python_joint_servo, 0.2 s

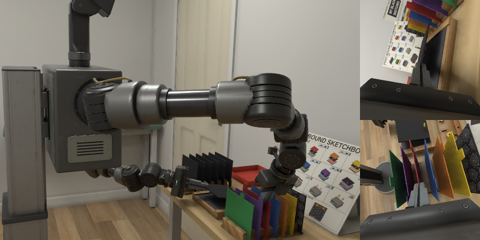R joints 102 46 -122 93 -43 27 54, 552 -274 115, -1 50 -87, 100 -1 -2, 3. L joints 17 25 -67 112 31 -27 -66, 511 24 61, 84 -52 -15, -17 0 -99, 3. Torso joints 737. Base. Camera -143 -1144 544, 41 89 -17, 91 -41 3
right.servo_j([1.778, 0.807, -2.136, 1.618, -0.743, 0.479, 0.938])
right.gripper.move(0.003)
left.servo_j([0.294, 0.438, -1.171, 1.955, 0.535, -0.466, -1.147])
left.gripper.move(0.003)
torso.move(0.737)
base.move(0.000, 0.000, 0.000)

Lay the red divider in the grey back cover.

right.gripper.move(0.000)
left.servo_j([0.290, 0.436, -1.173, 1.920, 0.519, -0.455, -1.117])
left.gripper.move(0.000)
